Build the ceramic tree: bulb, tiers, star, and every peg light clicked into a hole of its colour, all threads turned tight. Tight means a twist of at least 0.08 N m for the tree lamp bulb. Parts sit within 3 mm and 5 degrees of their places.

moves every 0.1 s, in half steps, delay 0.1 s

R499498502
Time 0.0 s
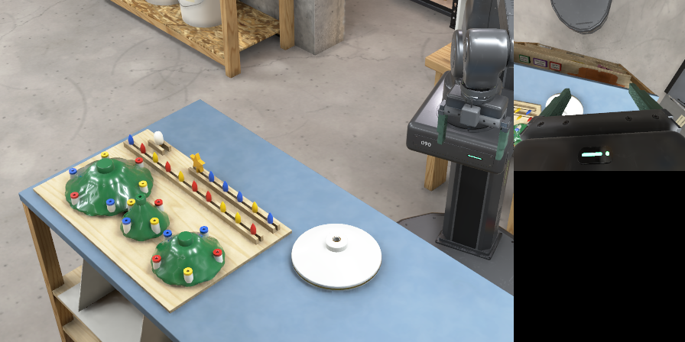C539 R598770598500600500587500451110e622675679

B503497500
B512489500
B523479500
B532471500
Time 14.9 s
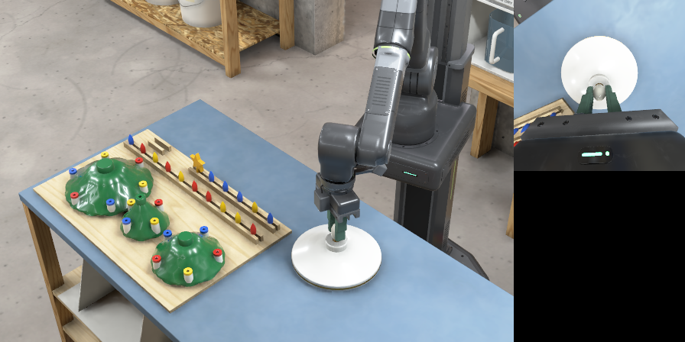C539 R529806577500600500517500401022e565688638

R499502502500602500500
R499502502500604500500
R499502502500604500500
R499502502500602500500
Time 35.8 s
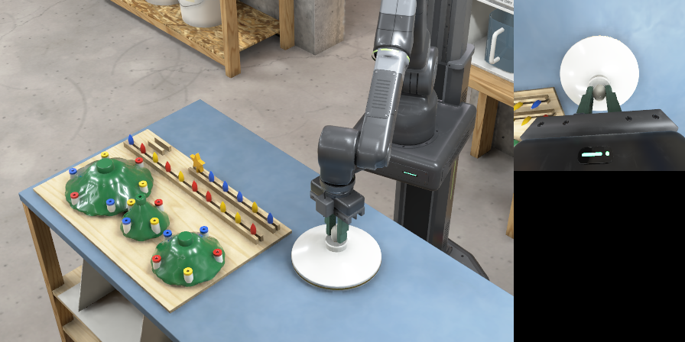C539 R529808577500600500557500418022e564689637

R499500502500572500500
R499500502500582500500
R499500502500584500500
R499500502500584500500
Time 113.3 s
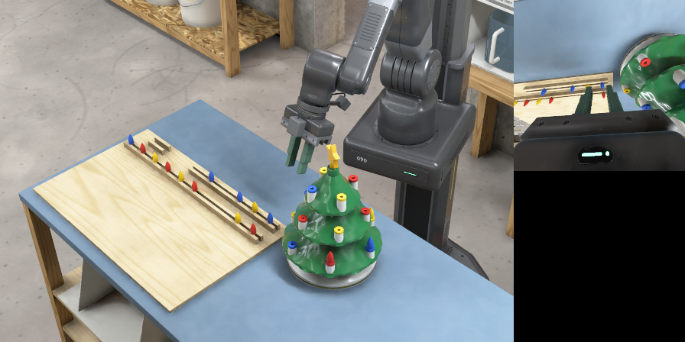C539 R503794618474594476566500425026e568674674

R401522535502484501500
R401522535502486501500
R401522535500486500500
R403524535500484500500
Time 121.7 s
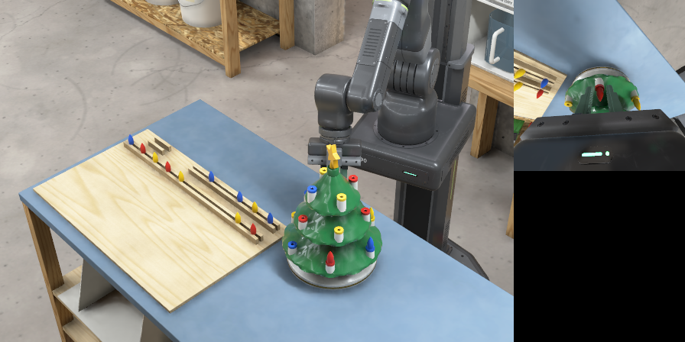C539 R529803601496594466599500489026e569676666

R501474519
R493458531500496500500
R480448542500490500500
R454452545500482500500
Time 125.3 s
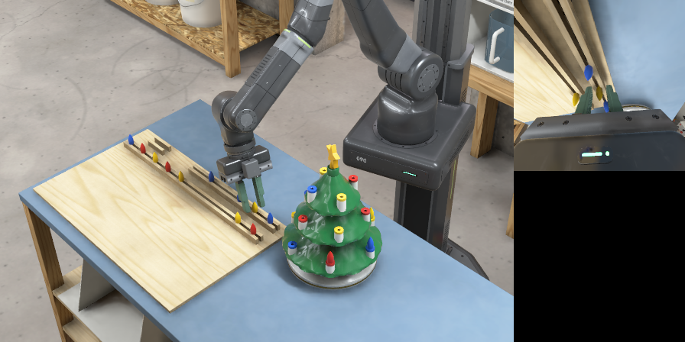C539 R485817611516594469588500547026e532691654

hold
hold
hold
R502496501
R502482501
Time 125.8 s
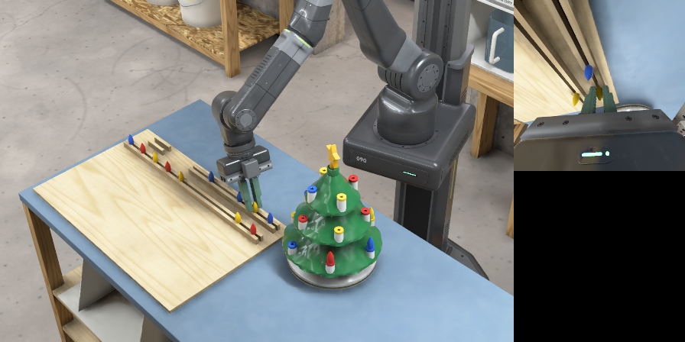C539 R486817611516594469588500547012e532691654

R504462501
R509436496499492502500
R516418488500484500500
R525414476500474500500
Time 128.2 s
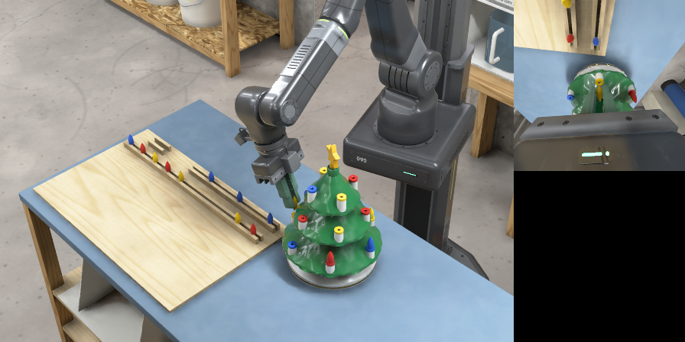C539 R507798592527594480559500581012e548686651

R504518499
R502516501
R504512501
R504510501
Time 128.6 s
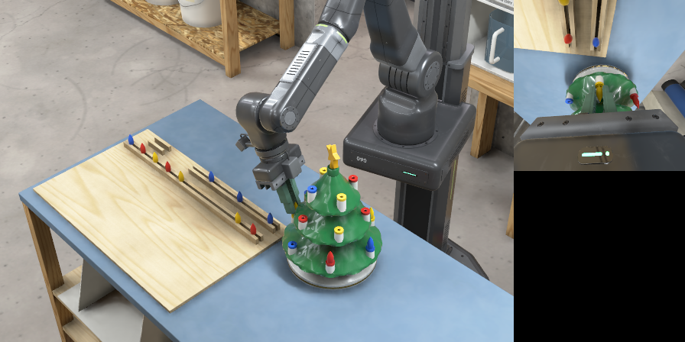C539 R508801592528594479559501581012e547687649

R504514499
R504516499
hold
hold
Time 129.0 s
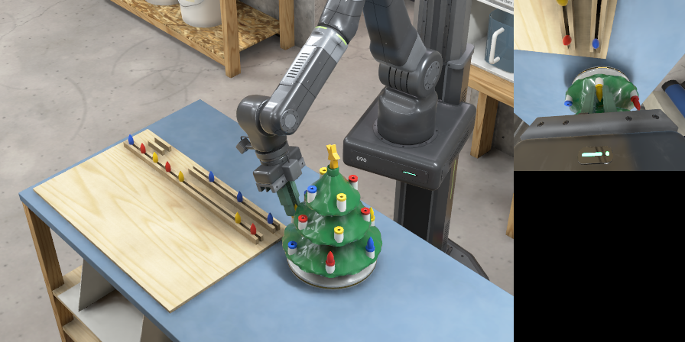C539 R508803592528594479559501581012e547687649

hold
R502504501
R501498502502500501514
hold
R501498502500500500500
hold
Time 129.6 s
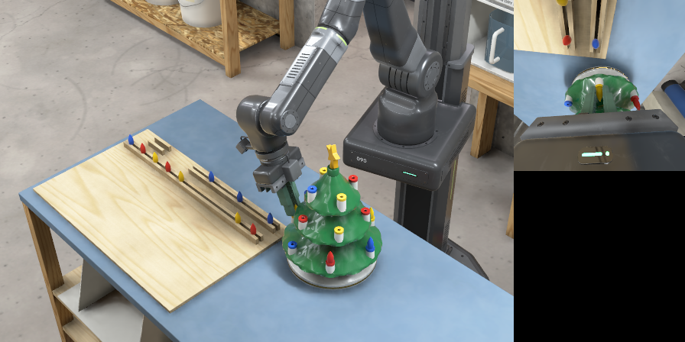C539 R508803592528594479559500581013e547687649

hold
hold
R499496502
R495486505
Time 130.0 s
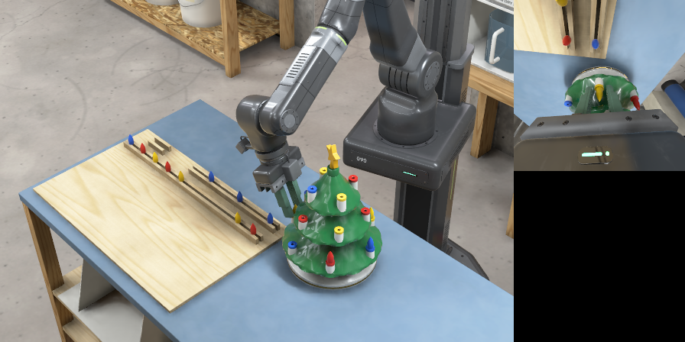C539 R508803592528594479559500581026e547687649

R487474511
R473460522500496500500
R460454531500490500500
R449464534500480500500
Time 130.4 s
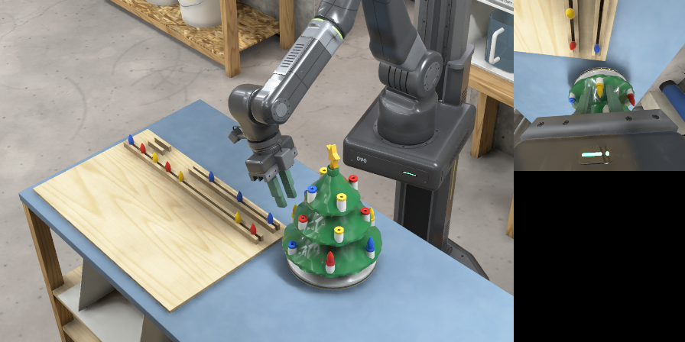C539 R502795596528594480556500583026e546686653

R445484533500474500500
R453514528500470500500
R463538521500470500500
R480556513500474500500
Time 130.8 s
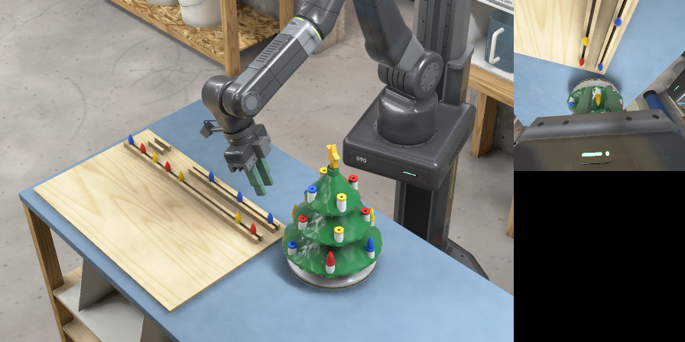C539 R491797602532594487537500593026e538690651

R496564507499480502500
R507554504499490502500
R510536501
R508516500
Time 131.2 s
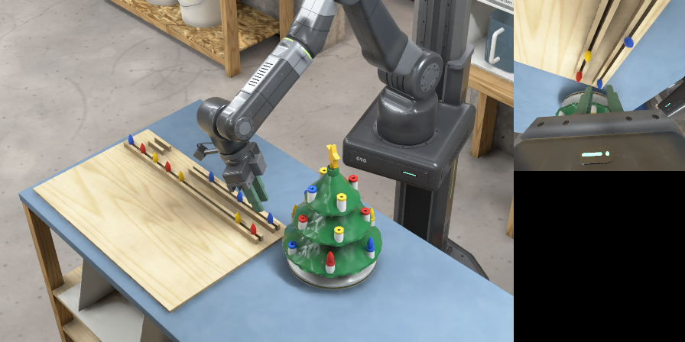C539 R491809602533594490528500596026e533695646

hold
hold
hold
R509514498
R513528497
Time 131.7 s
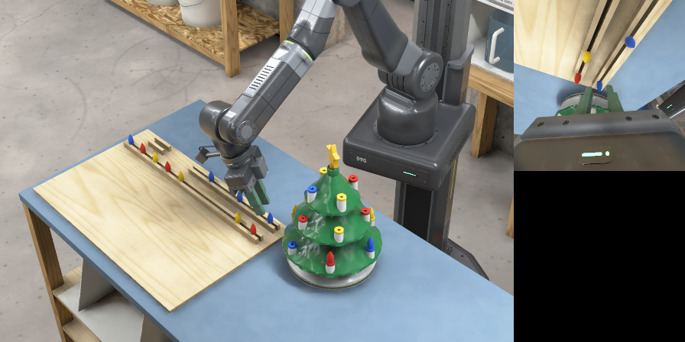C539 R491809602533594490529501596026e533695646

R513534497502498501500
R513530497
R509518498500500500500
R504504501
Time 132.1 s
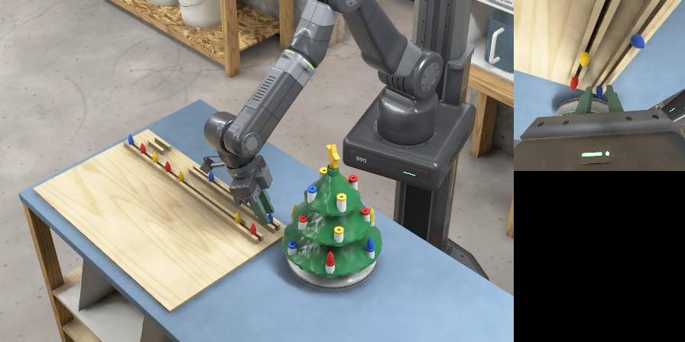C539 R494817601533594491528500596026e532697643

hold
R502498501500500500474
hold
hold
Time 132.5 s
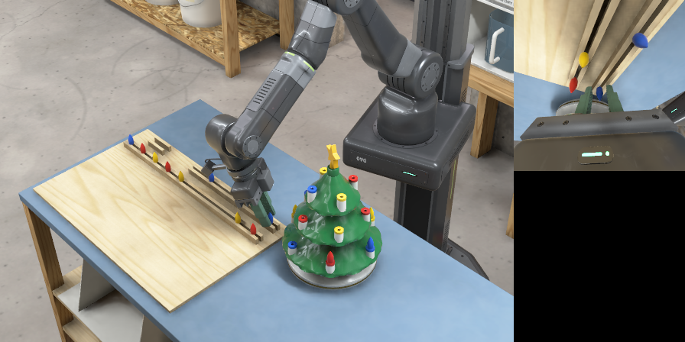C539 R494817601533594491528500596026e532697643

hold
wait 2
R501496502
R501484502
R502466501
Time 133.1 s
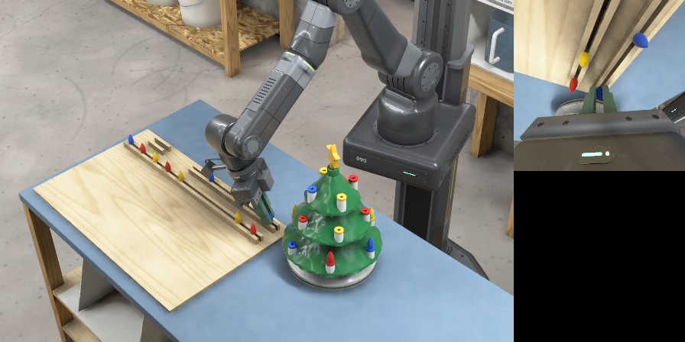C539 R494816602533594491528500596012e532697643

R501442488500494500500
R499424475500488500500
R496420455500480500500
R496426439500474500500
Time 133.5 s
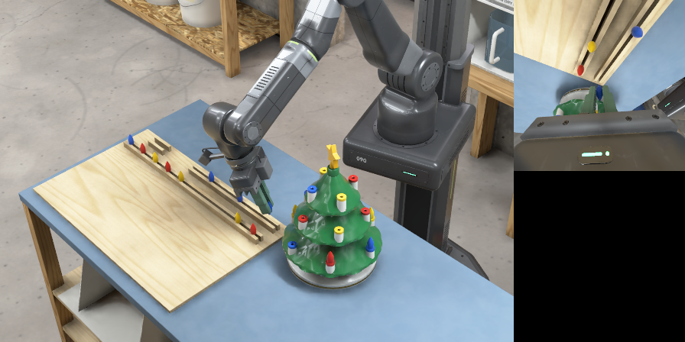C539 R493803598533594493522500598012e537694645

R499438423500470500500
R503452416498466499500
R513472414498466499500
R526492420500468500500
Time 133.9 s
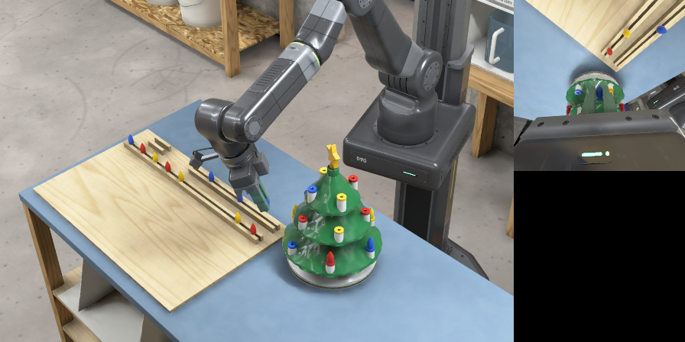C539 R493790580534594501497500600012e538700635

R542516439500474500500
R552532461498480499500
R546532484498488499500
R532524498
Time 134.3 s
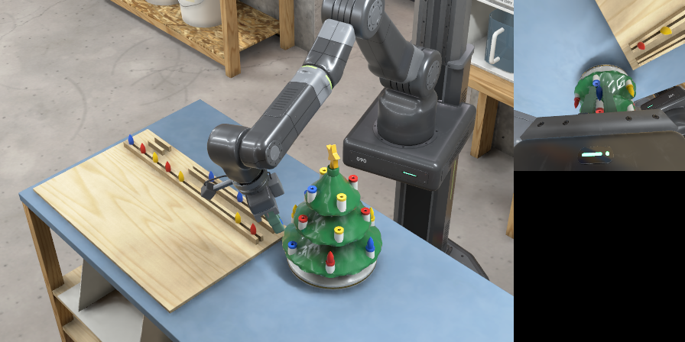C539 R502795568534594507479500598012e541704627

R515512504
hold
hold
hold
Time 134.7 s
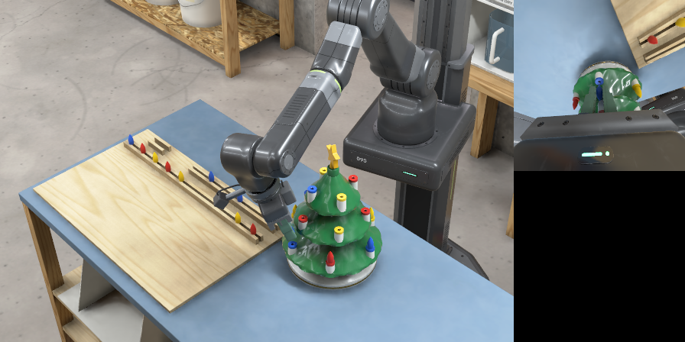C539 R505797568534594507478500598012e542703627

R503508503
R505518504
R503518503
R501514502
R501512502
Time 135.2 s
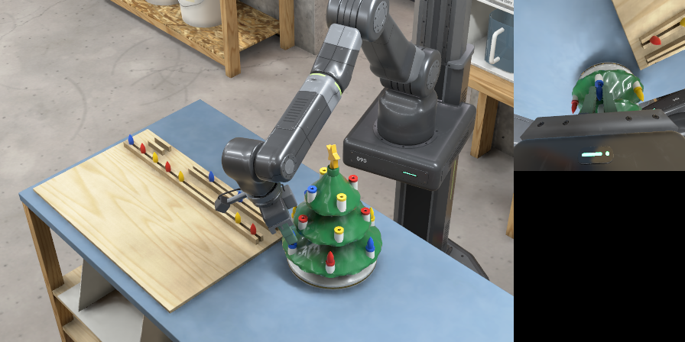C539 R505801568534594507478500598012e542704626

R502512501
R503514503
R505516504
hold
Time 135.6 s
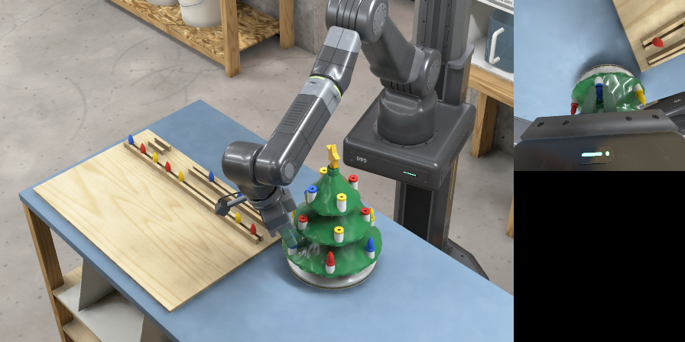C539 R505803568534594507479501598012e541705626

R505510504
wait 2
R503504503
R502500501502500501514
R502498501
hold
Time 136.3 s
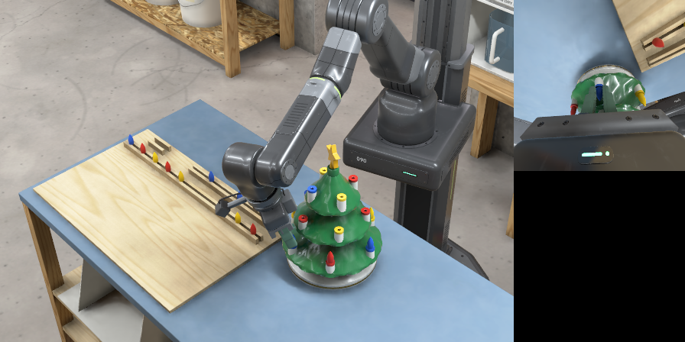C539 R505803568533594508479500598012e541705626

hold
hold
hold
R499496502
R492486500
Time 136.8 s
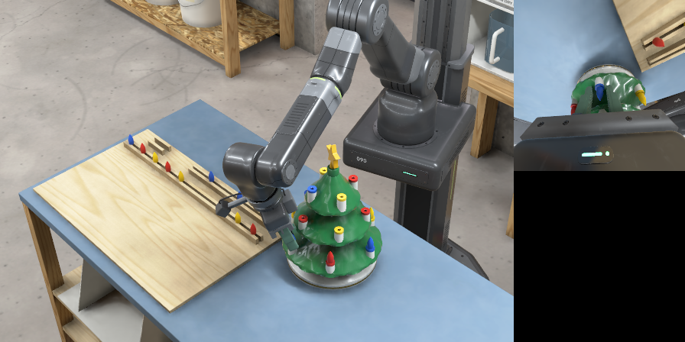C539 R505802568533594508479500598026e541705626

R481474501
R467462507499500502500
R451456520499498504500
R438466543498498508500
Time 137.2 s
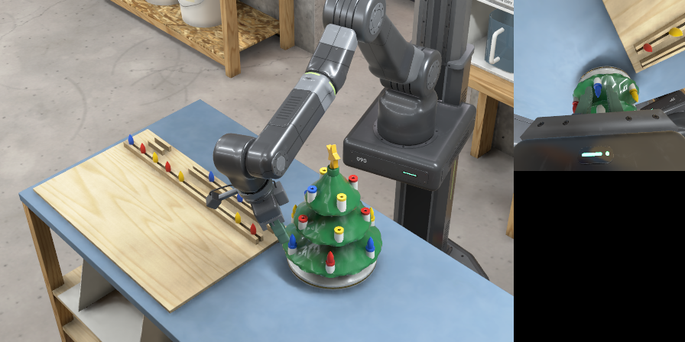C539 R496794571531595507478500597026e539704628

R434484565497496512500
R441510577496496513500
R453536578497496512500
R469556566499496510500
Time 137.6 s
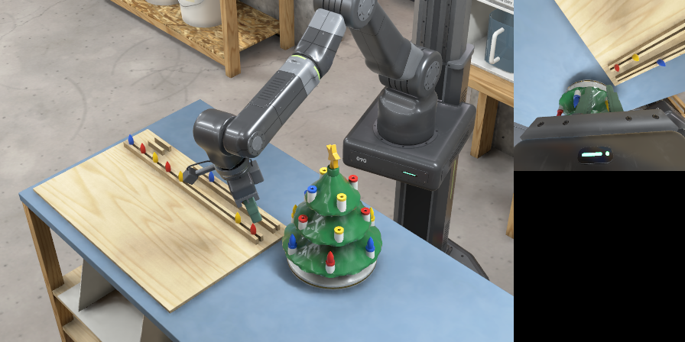C539 R485797585524597506475500597026e535700636

R484564550499496510500
R496552530
R505536514
R505518504
